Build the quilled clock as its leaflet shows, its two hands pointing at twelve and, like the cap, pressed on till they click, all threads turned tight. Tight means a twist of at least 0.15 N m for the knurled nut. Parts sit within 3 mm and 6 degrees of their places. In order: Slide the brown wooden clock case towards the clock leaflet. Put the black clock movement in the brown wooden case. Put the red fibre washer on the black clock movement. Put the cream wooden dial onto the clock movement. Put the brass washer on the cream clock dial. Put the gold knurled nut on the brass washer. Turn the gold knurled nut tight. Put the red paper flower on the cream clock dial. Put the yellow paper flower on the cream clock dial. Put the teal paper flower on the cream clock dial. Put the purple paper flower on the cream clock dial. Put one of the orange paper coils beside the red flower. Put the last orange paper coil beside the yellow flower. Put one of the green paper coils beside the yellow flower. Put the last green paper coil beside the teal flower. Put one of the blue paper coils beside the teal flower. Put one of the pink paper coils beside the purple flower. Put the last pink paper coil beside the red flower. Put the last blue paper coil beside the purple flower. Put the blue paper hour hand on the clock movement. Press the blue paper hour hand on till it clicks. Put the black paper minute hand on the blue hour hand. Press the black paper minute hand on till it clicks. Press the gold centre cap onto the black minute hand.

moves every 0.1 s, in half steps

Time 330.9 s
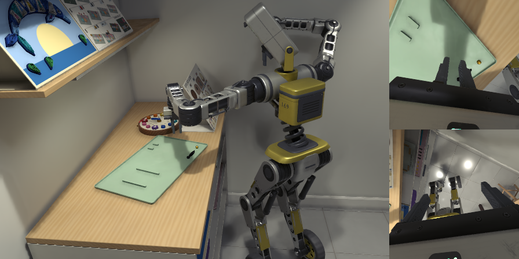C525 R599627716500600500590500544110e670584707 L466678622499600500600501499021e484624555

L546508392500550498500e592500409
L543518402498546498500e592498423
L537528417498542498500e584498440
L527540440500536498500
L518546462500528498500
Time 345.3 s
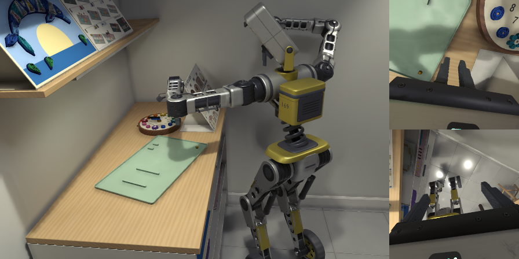C525 R599627716500600500590500544110e670584707 L467678648499600501520500598020e473625575

L569504405
L566508408e552500409
L559520419e553502419
L550532432e551500434
L536542449
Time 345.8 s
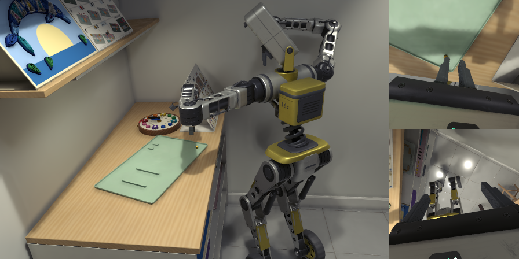C525 R599627716500600500590500544110e670584707 L484682625500600500520500598020e487624552

L522546467
L512540484
L505530493
L502518498
hold
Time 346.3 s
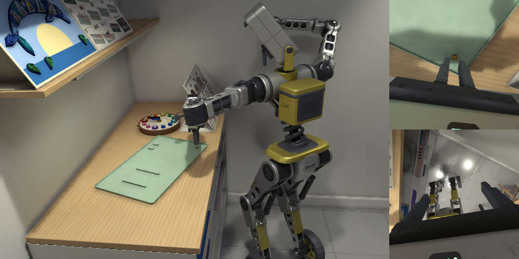C525 R599627716500600500590500544110e670584707 L487692620500600500520500598020e490623549

hold
hold
L500516500
L500530502
L498530502
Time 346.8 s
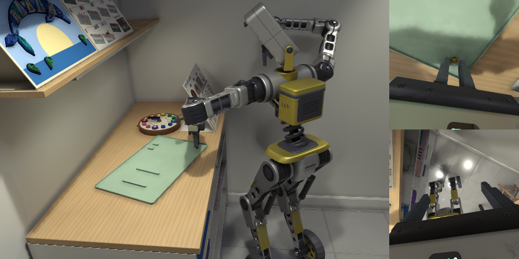C525 R599627716500600500590500544110e670584707 L487696620500600500520500598020e489622550

L498524500
hold
L500502500
hold
L500500500500500500480
hold
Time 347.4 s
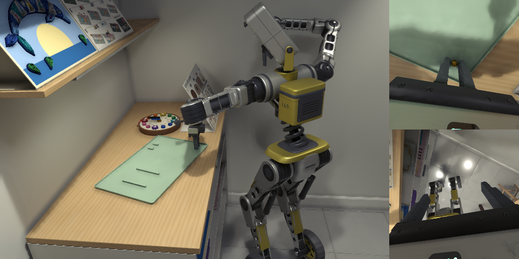C525 R599627716500600500590500544110e670584707 L487698620500600500520500598011e488622551

hold
hold
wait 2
L500476502
L498450504
L490432515e500514498
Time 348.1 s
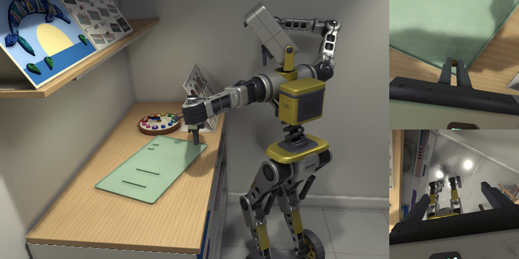C525 R599627716500600500590500544110e670584707 L487691621500600500520500598012e489622550

L476424533
L457438561
L441458583500498500500
L433478595
L431492599
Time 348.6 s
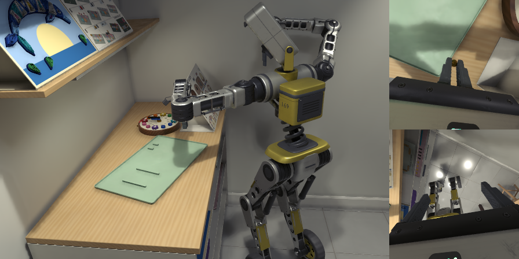C525 R599627716500600500590500544110e670584707 L472678641501600500519500598012e477624566

L429500599
L429502599
L429502599500498502500
L429502599e480498605
L429502599e489496608
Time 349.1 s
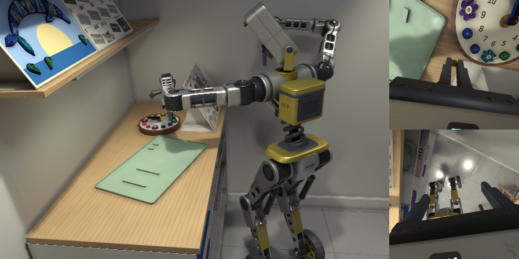C525 R599627716500600500590500544110e670584707 L453678668501600500518500598012e468625595

L431502597e499498609
L436504588
L443504577
L453506562
L462510551
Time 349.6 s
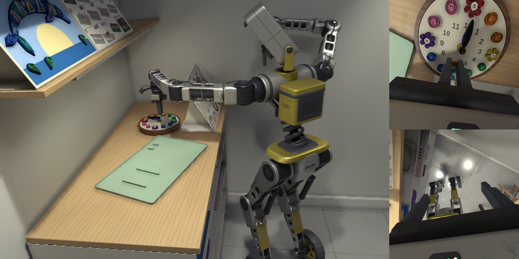C525 R599627716500600500590500544110e670584707 L438679689501600500518500598012e471625624

L473516531500498502500
L486520514
L492514503
L496506500500500502500
hold
